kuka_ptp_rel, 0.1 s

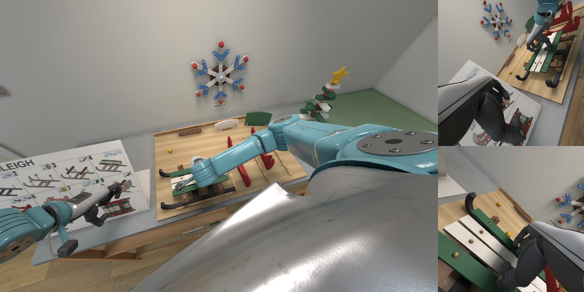R joints 50 35 -91 114 11 -90 104, 394 -142 71, 0 0 -100, 95 -32 0, 24, tips 17 20 106, 17 73 107, 6 43 74. L joints 62 58 -83 123 50 -48 27, 398 157 166, 0 -1 -100, -70 71 0, 27, tips 16 -18 107, 16 -76 108, 6 -43 74. Torso joints 423. Base. Head -35 52. Camera 96 -43 653, 51 -35 -79, -57 -82 0

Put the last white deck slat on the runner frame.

R: PTP_REL {A1 -0.26, A2 -0.22, A3 -0.08, A4 -0.67, A5 -0.26, A6 0.46, A7 0.04}
R: GRIP(23.7)
L: PTP_REL {A1 0.03, A2 -0.05, A3 0.00, A4 -0.10, A5 0.08, A6 0.01, A7 -0.06}
